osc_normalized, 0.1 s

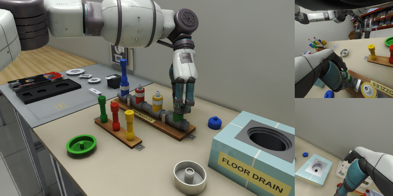R 694 0 356, 0 0 -100, 100 0 0, 119, tips 21 -14 152, 30 130 154, 6 130 155. L 730 372 98, -1 0 -100, 54 84 -1, 32, tips 21 -30 154, 34 -81 155, 9 -83 155. Base. Camera 311 22 379, 57 69 -43, 77 -64 0

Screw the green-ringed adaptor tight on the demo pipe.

[0.000, 0.000, 0.000, 0.000, 0.000, 0.000, -1.00, 0.000, 0.000, 0.000, 0.000, 0.000, 0.000, 0.000, 0.000, 0.000, 0.000, 0.000, 0.000, 0.000, 0.000, 0.000, 0.34, -0.001, 0.026, 0.000, 0.000, -0.026, 0.000, 0.000, -0.028, 0.001, 0.000, 0.000, 0.000]
